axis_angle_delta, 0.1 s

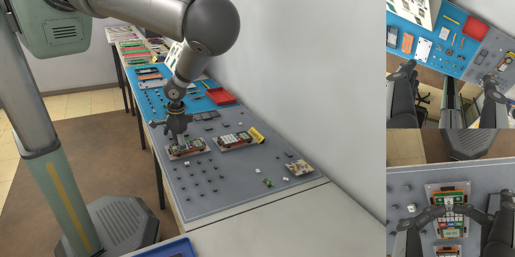R 276 -326 27, 1 0 -100, 34 94 0, 10, tips 0 -17 129, 23 95 135, 0 11 131, -23 95 135. L 595 52 429, 0 0 -100, 0 -100 0, 126, tips 0 76 145, 23 -74 147, 0 -74 147, -23 -74 147. Base. Camera -113 -866 557, 54 63 -56, 76 -65 0

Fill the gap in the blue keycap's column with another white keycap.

right position: 0.0 0.0 0.0; rotation: 0.17 -0.99 0.00 0.7; gripper: 0.9; thumb: 0.0 -0.1 -0.1; index: 0.0 0.1 -0.1; ring: 0.0 0.0 -0.1
left position: 0.0 0.0 0.0; rotation: 0.08 1.00 0.04 0.1
base: 0.0 0.0 0.0
